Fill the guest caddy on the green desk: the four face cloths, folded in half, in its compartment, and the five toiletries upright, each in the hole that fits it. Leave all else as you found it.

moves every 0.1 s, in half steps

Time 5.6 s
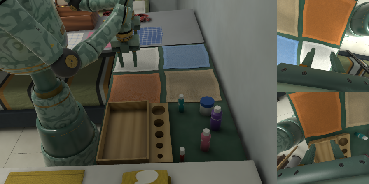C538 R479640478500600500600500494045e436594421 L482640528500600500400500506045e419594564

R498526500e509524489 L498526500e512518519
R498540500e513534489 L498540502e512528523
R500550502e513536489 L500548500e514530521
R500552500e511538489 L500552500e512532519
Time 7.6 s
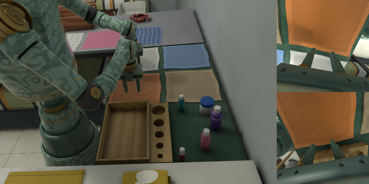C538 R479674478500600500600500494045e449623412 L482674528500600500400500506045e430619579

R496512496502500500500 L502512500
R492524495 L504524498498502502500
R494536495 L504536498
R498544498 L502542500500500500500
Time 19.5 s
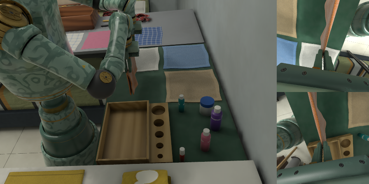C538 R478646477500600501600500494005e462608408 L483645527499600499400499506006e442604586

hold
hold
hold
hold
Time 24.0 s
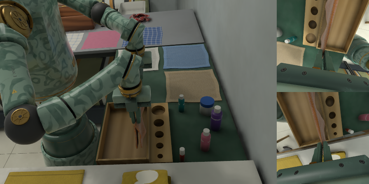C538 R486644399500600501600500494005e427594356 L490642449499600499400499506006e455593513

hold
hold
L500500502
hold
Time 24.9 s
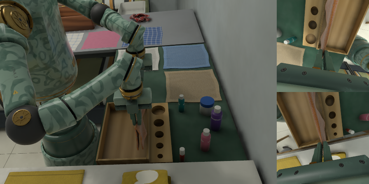C538 R486646399500600501600500494005e427595357 L491645449499600499400499506006e455594512

R502526498 L496532500
R500528500 L496532500
R500530500 L496530500
R500528500e495522510 L496530500
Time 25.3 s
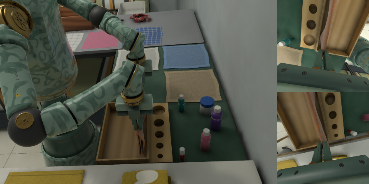C538 R487652399500600501600500494005e426599358 L490651449499600499400499506006e453597512

R496528500 L492530501
R492530501 L490530501
R488528501 L488528501
R484526501 L484526501
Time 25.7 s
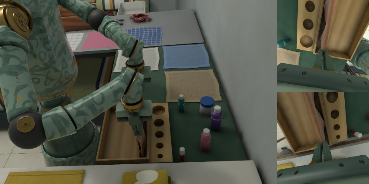C538 R486658399500600501600500494005e424602359 L489658449499600499400499506006e451600512

R480524502 L480522502
R478522502 L478522502
R476520500 L476520502
R474518500 L474520504
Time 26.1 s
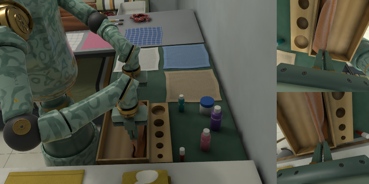C538 R482664399500600501600500494005e421603359 L485663449500600499400500506006e450604513

R474518500 L472520502
R474520502 L474520502
R476522502 L476520502
R476522500 L476520502
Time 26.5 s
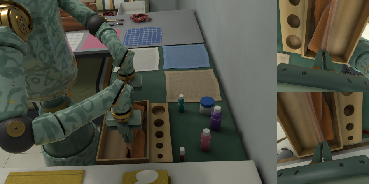C538 R476669399500600501600500494005e417603358 L479668450500600499400500506006e448608515

R476520500 L476522502
R478520502e482508502 L476522502
R478522502 L476520502
R476522502 L476520504
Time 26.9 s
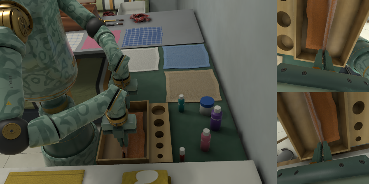C538 R471673400500600501600500494005e413604358 L474673450500600499400500506006e446611517

R476520502 L476520502
R476520502 L476522502
R476522500 L476522502
R476522500 L476520502
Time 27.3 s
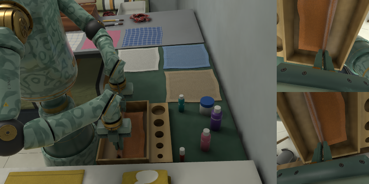C538 R466678400500600501600500494005e410605357 L469677450500600499400500506006e443614518

R476522502 L476520502
R474520502 L476520502
R474518502 L474518502
R474516500 L474516502
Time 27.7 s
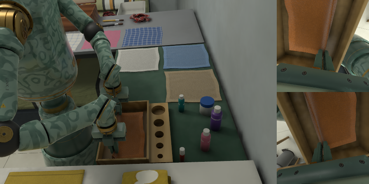C538 R461683400500600501600500494005e406605357 L464682451500600500400500506006e441617519

R478512502 L478512502
R484508501 L482508502
hold
hold
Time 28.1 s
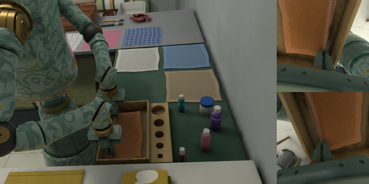C538 R457685401500600501600500494005e404605357 L460684451500600500400500506006e440619520

hold
hold
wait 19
R498500500500500500514 L498500500500500500514
hold
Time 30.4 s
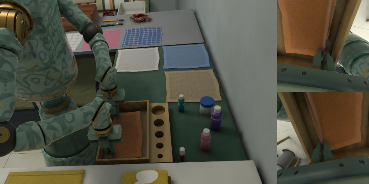C538 R457685401500600501600500494019e404605357 L460684451500600500400500506020e440619520

hold
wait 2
R500494500 L500494500
R500486500 L500486500
R502474500 L502474502
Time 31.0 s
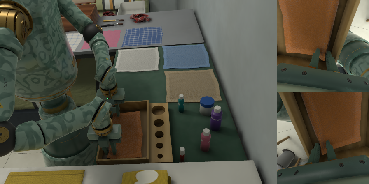C538 R457684400500600501600500494019e405604356 L460683451500600500400500506020e440618520

R504462500500500500508 L506464501500500500508
R510448501e511476487 L510448501
R516434501500500500509e517470486 L516436501500500500508
R520430498 L524432500
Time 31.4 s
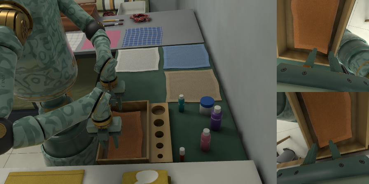C538 R459673400501600501600499494036e407598353 L462672451500600499400500506036e443616521

R526436498500500502509 L528436498502500500509
R528450500500500502500 L528450498
R526464500 L526464498
R516480501 L516480501
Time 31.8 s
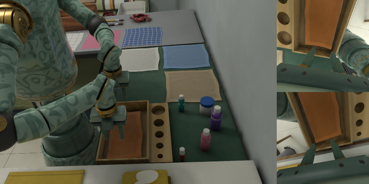C538 R465662400500600500600500494045e412594352 L468661451500600500400500506045e448610520

R506492499 L506492499
L502498500
hold
hold
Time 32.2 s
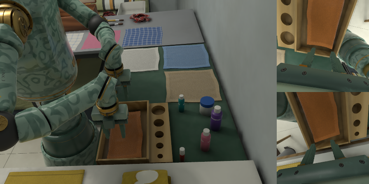C538 R466661400500600501600500494045e413593352 L469660450500600500400500506045e448609519

B501504500
B503516500
B506531500
R501496508 B508545500
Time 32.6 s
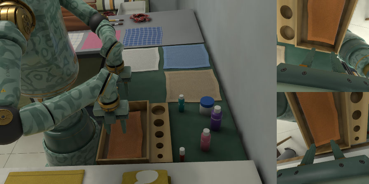C538 R467661408500600501600500494045e413593358 L470660459500600500400500506045e449609526

B509554500
B510557500
B510556500
B509549500
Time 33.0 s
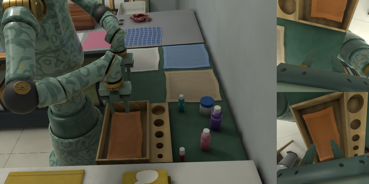C538 R468661430500600500600500494045e415593382 L472660481500600500400500506045e451609550

B507538500
B505524501
L497500494500500500500
hold
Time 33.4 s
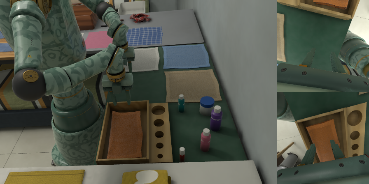C538 R470661442500600500600500494045e417594394 L473660493500600499400500506045e452610562

hold
hold
hold
hold
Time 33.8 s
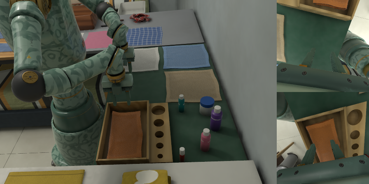C538 R470661441500600500600500494045e417593393 L473660492500600500400500506045e452610561

hold
R504500518 L502500518
R506498544 L506500542
R510498569 L512500567
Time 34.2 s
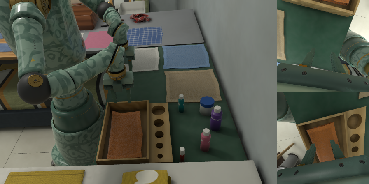C538 R471661447500600501600500494045e418597395 L474660498500600499400500506045e453610565

R513500585 L513502585
R514500591 L514502591
R514500593 L514502593
R514500593e552554568 L514502591
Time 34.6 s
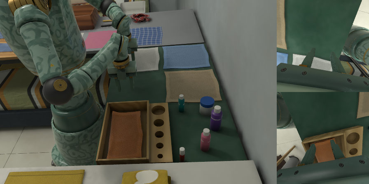C538 R473661464500600500600500495045e429610407 L476660514500600499400500506045e454612583

R514500593e550548572 L512504591
R512502593e550540572 L512504591
R512502591e548530572 L512504591
R512502591e546526574 L512504589
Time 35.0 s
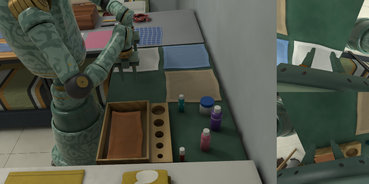C538 R477662486500600500600500495045e440619422 L479661536500600499400500506045e452613601

R512502591e542522575 L512506589
R510504592e539518577 L510506590
R510504590502502500500e533514578 L510506590
R510504590e527514580 L512506589
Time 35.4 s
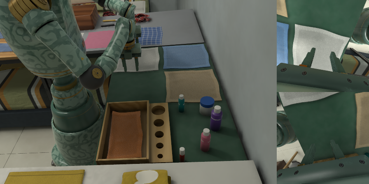C538 R479663505500600500600500494045e448622439 L482663555500600499400500506045e446612616

R510508590e521512583 L509510588
R509514588e515510583 L509516588
R509518588e509508586 L509522588
R507524588e503506584 L509526588
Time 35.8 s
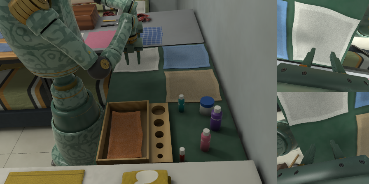C538 R481666524500600500600500494045e452625457 L484666574500600499400500506045e438610628

R507528588e501502584 L507530588500500502500
R507532588e499498582 L507532586
R507532584 L507534582
R506528568 L506528568
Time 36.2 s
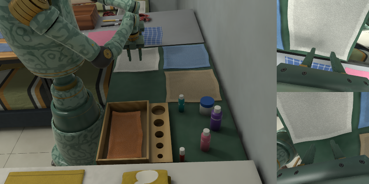C538 R483673542500600500600500494045e452624475 L486673592499600499400499506045e430609636

R504520548 L504520550
R502510526 L502510526
hold
hold
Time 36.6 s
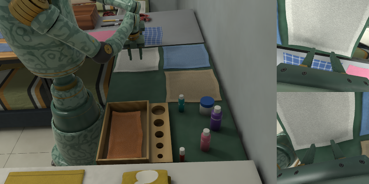C538 R483675547500600500600500494045e452622482 L486675597499600499400499506045e428609638

hold
hold
hold
R494514495 L500506496
R487530489 L501514492
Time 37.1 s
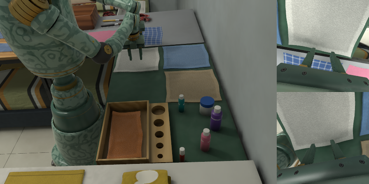C538 R483676547500600501600500494045e452623481 L486676597500600499400500506045e428609638

R489538491 L499526494
R496540498 L500536498
R498538502 L498538500
R500534500 L498534500
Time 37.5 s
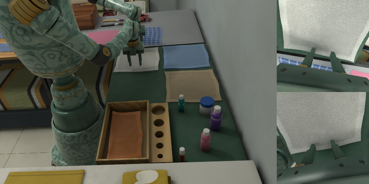C538 R481684546500600501600500494045e450624481 L486683596499600499400499506045e428612635

R500526498 L500526498
R500518498 L500518498
R500512500 L498512500
R498508500 L498510500
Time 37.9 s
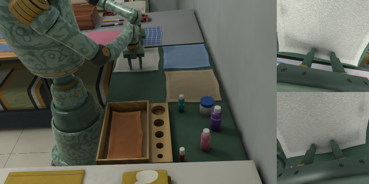C538 R482689546500600501600500494045e449625481 L486687596499600499400499506045e427614634

R498504500
hold
hold
R500504500500500500492 L500502500500500500490
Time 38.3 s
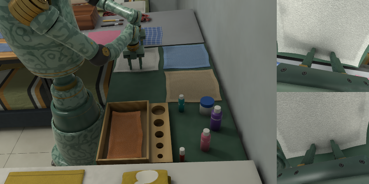C538 R481689546500600501600500494045e449625481 L486688596500600500400500506045e427614633

R500504500500500500490 L500502500500500500490
R500504500500500500492 L498502500500500500493
hold
hold
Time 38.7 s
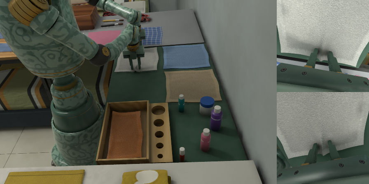C538 R481689546500600501600500494030e449625481 L486688596500600500400500506030e427614633

R500504498500500500493 L500502500500500502493
hold
L500502500500500500500
hold
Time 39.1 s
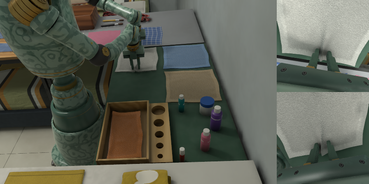C538 R481689546500600501600500494024e449625481 L486688596500600500400500506024e427614633

R500504498498500500493 L500502500500500500494
hold
R500504498500500500500
hold
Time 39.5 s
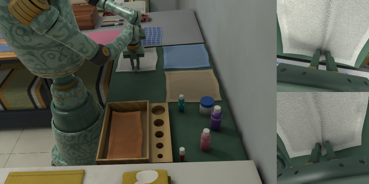C538 R481689546500600501600500494018e449625481 L486688596500600500400500506018e427614633

R500504498500500500493 L498502500500500500493
hold
hold
hold
R500504498500500500496 L498502500500500502496
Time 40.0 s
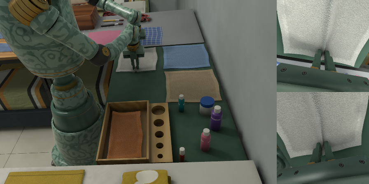C538 R481689546500600501600500494011e449625481 L486688596500600500400500506011e427614633

hold
hold
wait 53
R502494498 L498494500
R502484498 L498482500
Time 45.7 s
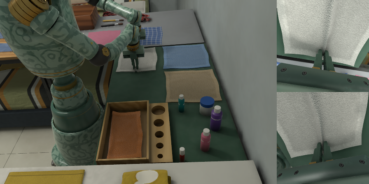C538 R481689546500600501600500494006e449625481 L486688596500600500400500506006e427614633

R500470498 L500468500e497494508
R498458498500500500495 L500460500500500500495
R500454500 L500456500
R500454500 L500456502
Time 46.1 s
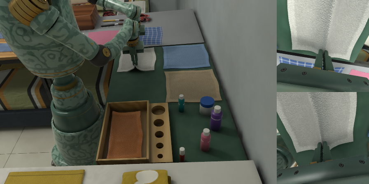C538 R481681546500600501600500494004e450624480 L486680596499600500400499506004e427612636

R500456500 L500456502
R498456498 L500456500
R498456498 L500454500
R500454500 L500454502
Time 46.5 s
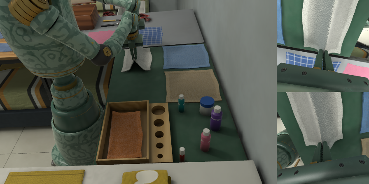C538 R481672546500600501600500494004e452623479 L486670596499600500400500506004e428608639

R500456500 L500456502
R500456500 L502456500
R500456498 L500456500
R498454498 L500456500
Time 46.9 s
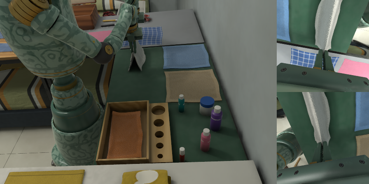C538 R482662546500600501600500494004e454621480 L486661596499600500400499506004e430603641

R498454498 L500456500
R500456500 L500456502
R500456500e530472497 L500456502
R498456500e541460490 L500456502
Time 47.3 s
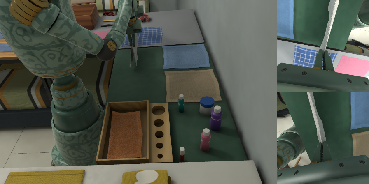C538 R481654546500600501600500494004e459617479 L486653596499600499400499506004e431599643

R500454498e547454486 L500456500
R500456498e543452488 L500458500
R500464498e532462493 L500466500
R498474498 L500474500
